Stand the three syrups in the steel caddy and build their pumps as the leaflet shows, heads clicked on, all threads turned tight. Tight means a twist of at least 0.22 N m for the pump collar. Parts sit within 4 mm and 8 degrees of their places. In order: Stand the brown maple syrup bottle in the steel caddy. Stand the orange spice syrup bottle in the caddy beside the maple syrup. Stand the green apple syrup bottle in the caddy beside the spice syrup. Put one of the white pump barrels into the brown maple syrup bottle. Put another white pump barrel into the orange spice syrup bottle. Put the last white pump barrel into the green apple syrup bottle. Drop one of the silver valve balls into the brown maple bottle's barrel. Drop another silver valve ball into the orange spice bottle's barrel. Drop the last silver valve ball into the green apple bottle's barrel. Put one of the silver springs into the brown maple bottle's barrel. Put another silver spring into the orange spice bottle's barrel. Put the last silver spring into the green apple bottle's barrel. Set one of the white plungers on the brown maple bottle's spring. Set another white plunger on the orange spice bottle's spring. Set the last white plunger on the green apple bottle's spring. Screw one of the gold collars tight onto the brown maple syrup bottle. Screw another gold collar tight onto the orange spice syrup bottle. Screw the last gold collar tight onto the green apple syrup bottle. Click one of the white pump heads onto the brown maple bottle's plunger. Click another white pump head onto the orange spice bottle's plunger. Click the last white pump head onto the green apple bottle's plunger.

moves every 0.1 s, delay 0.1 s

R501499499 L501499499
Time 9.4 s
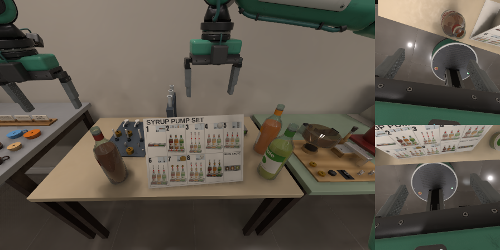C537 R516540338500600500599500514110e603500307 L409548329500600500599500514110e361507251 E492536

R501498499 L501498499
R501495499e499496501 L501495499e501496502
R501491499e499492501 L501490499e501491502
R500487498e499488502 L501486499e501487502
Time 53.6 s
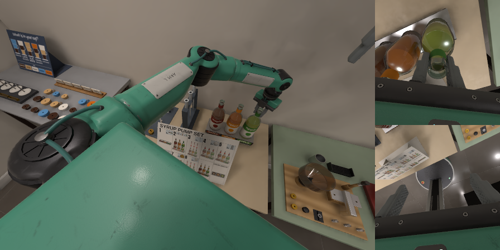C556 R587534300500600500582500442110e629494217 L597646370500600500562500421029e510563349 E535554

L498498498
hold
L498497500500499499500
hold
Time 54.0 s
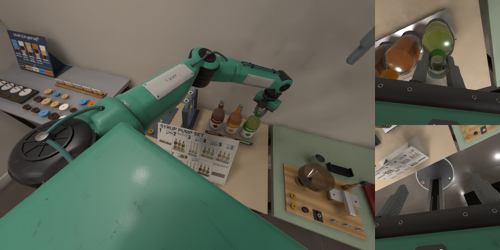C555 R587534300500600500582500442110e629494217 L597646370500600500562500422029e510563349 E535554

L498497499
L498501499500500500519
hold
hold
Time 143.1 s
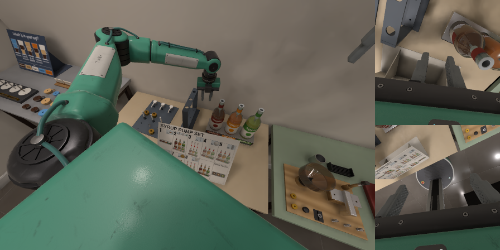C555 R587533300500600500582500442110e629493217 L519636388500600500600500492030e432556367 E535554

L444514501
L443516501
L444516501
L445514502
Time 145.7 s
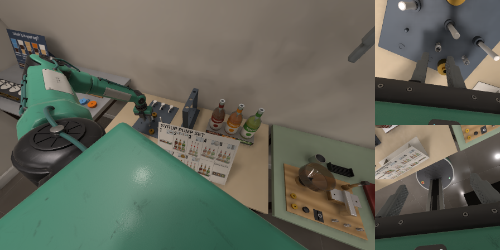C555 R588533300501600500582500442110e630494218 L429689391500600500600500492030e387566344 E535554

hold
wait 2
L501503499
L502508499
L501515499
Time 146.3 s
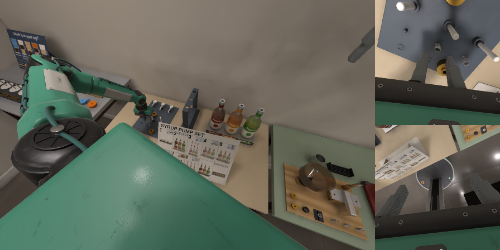C555 R588533300501600500582500442110e630494218 L429691391500600500600500491030e388567345 E535554

L500520499
L500518498
L500514499
L501510499
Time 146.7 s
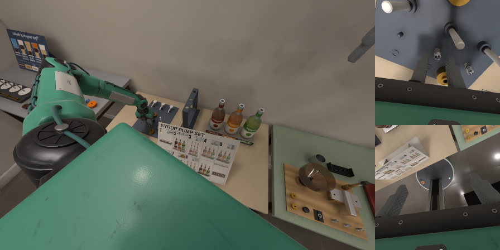C555 R588533300501600500582499442110e630494217 L429699391500600500600500491030e392571348 E535554

L500507499
L500503498
hold
hold
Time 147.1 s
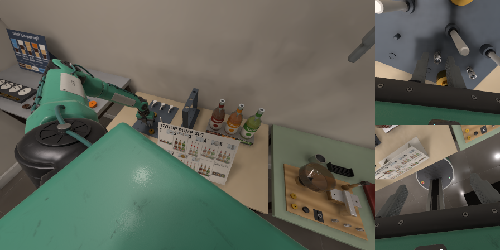C555 R588533300501600500582500442110e630494217 L429702391500600500600500491030e393572349 E535554

L500499499500499500470
hold
hold
hold
hold
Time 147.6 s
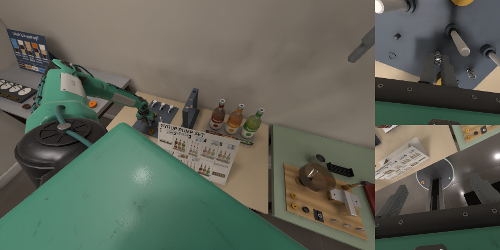C555 R588533300501600500582500442110e630494217 L429702391500600500600500492012e393572349 E535554

hold
L500495499
L500489499
L501479499
L501466498
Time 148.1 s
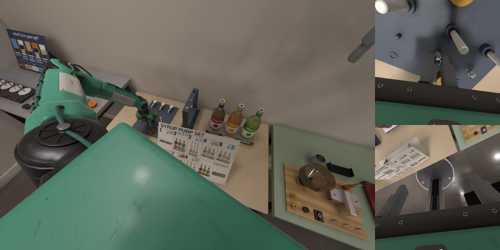C555 R588533300501600500582499442110e630494217 L429699391500600500600500492012e391570347 E535554

L503455498
L507447498
L514444498500501500500
L521445497
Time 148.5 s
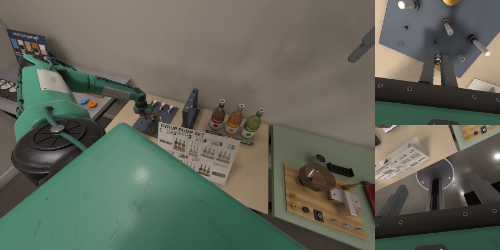C555 R588533300501600500582499442110e630494218 L432679391500600500600500492012e382562340 E535554

L529450496
L537454496e504492506
L542461495
L548466495
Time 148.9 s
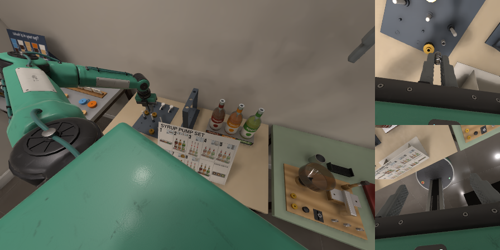C555 R588533300501600500582499442110e630494218 L445658390500600501600500492012e382559340 E535554

L552473494
L554478494
L555482494
L555483494e539496528
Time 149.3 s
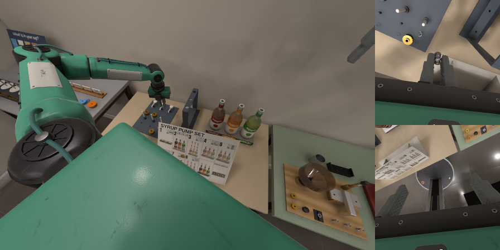C555 R588533300501600500582499442110e630494218 L468648389500600500600500492012e393559350 E535554

L556483494
L556483494500500500500
L556483493
L555483494e547495521
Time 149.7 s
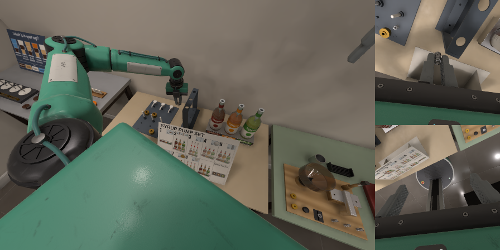C555 R588533300501600500582499442110e630494217 L492641387500600500600500492012e411557360 E535554

L555483494e549494518
L555483494e551496516
L555483494e552496513
L555484494e551497510
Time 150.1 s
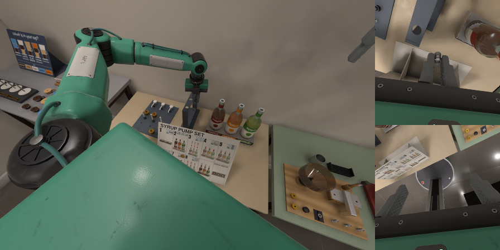C555 R588533300501600500582499442110e629493217 L517634385500600500600500492012e432554367 E535554

L555484494e552497507
L555484494e553495504
L555483494
L555483494
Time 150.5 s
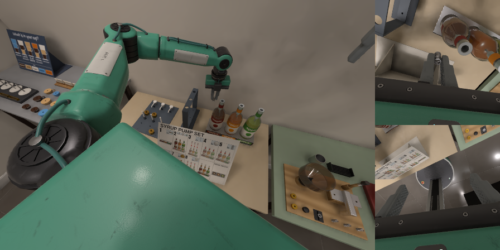C555 R587533300501600500582499442110e629493217 L541627383500600500600500492012e454552369 E535554

L554483494
L552485494e554498492
L546488495e548496490
L536494496
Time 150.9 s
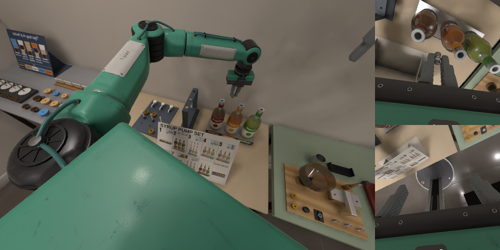C555 R587533300501600500582500442110e629493217 L564620381500600500600500492012e476550366 E535554

L523502498
L511508499
L502508500
L499504499
